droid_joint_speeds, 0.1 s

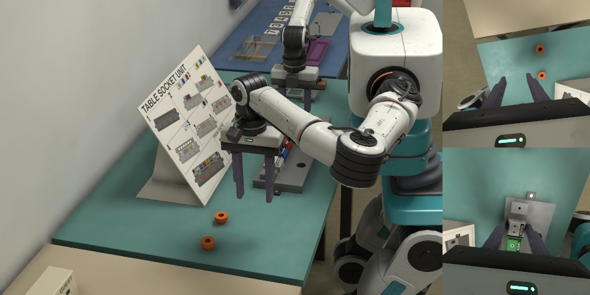R joints 110 54 -114 140 -88 76 3, 294 -193 38, 0 0 -100, -99 17 0, 57. L joints 116 76 -103 124 -78 97 -52, 350 330 123, 0 0 -100, 99 -17 0, 57. Torso joints 330. Base. Camera 171 1582 965, 17 -85 -49, -99 -16 -7

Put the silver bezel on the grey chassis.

[0.00, 0.00, 0.00, 0.00, 0.00, 0.00, 0.00, 0.56, 0.00, 0.00, 0.00, 0.00, 0.00, 0.00, 0.00, 0.56, 0.000, 0.000, 0.000, 0.00]
